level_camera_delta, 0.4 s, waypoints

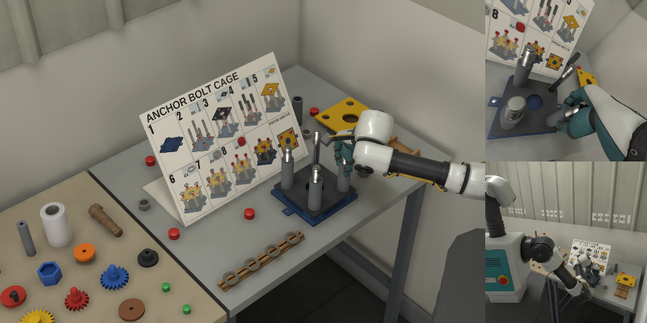R 228 1129 1263, -1 100 -1, -22 1 98, 24, tips 17 29 125, 22 68 126, 4 68 125, -10 41 66, -22 39 60. Base. Camera 1237, -1 66 75, 100 2 0

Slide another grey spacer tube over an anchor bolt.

R499488500500500500524t499486499i501512499m500513500r500500500l501500500 B500500500
